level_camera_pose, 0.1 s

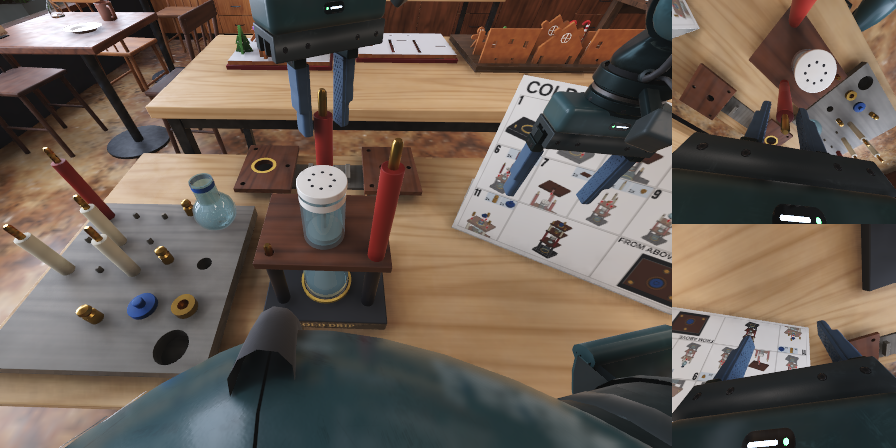R 296 254 283, -1 100 -1, -99 -1 15, 88. L -14 159 298, -1 100 0, -86 0 -51, 36. Base. Head -11 49. Camera 1175, 0 76 65, 100 0 0
R574563321499600499401499515088 L496540325499600500414500449036 B500500500 E500500

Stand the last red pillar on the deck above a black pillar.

L496533324499600500414499449036
